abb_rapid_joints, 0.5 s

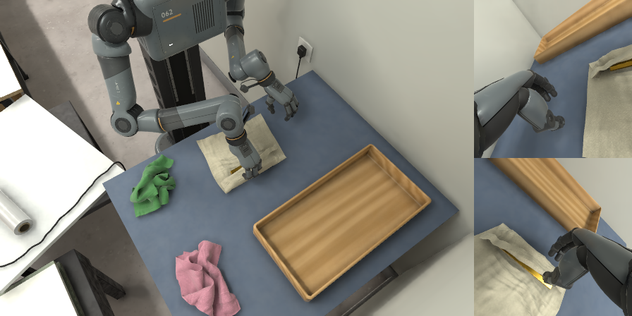R joints 22 20 -46 110 12 -91 49, 496 -30 877, -21 -2 -98, 97 11 -21, 34, tips 17 22 123, 26 72 125, 6 72 125, -15 72 121. L joints -30 14 -34 130 -39 -73 58, 376 197 857, 10 4 -99, -88 -47 -10, 44, tips 17 -16 123, 26 -77 125, 6 -77 125, -15 -77 121. Torso joints 700. Base. Camera 984 -365 1938, -43 26 -87, 54 84 -1
T_ROB_R: MoveAbsJ [21.5,20.5,-45.7,110.1,11.8,-90.9,49.0], vmax, fine, tool0;
T_ROB_R: g_MoveTo 33.5;
T_ROB_R: Set_thumb [16.5,22.0,123.3];
T_ROB_R: Set_index [25.8,72.1,124.6];
T_ROB_R: Set_middle [5.6,72.0,124.6];
T_ROB_R: Set_ring [-14.8,72.0,121.2];
T_ROB_L: MoveAbsJ [-30.2,14.1,-34.4,130.5,-39.1,-73.0,58.5], vmax, fine, tool0;
T_ROB_L: g_MoveTo 44.1;
T_ROB_L: Set_thumb [17.0,-16.4,123.5];
T_ROB_L: Set_index [26.3,-76.9,124.7];
T_ROB_L: Set_middle [5.6,-77.2,124.7];
T_ROB_L: Set_ring [-15.3,-77.3,121.3];
Set_torso [700.3];
Set_base [0.0,0.0,0.0];

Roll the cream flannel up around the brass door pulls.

T_ROB_R: MoveAbsJ [24.6,17.3,-44.8,103.0,17.7,-93.2,47.1], vmax, fine, tool0;
T_ROB_R: g_MoveTo 33.3;
T_ROB_R: Set_thumb [16.7,22.3,123.4];
T_ROB_R: Set_index [25.7,72.2,124.5];
T_ROB_R: Set_middle [5.6,71.1,124.6];
T_ROB_R: Set_ring [-14.6,71.2,121.1];
T_ROB_L: MoveAbsJ [-28.3,13.5,-32.3,131.6,-34.7,-82.4,61.1], vmax, fine, tool0;
T_ROB_L: g_MoveTo 45.5;
T_ROB_L: Set_thumb [17.0,-16.1,123.5];
T_ROB_L: Set_index [26.2,-77.1,124.7];
T_ROB_L: Set_middle [5.6,-77.3,124.7];
T_ROB_L: Set_ring [-15.3,-77.9,121.3];
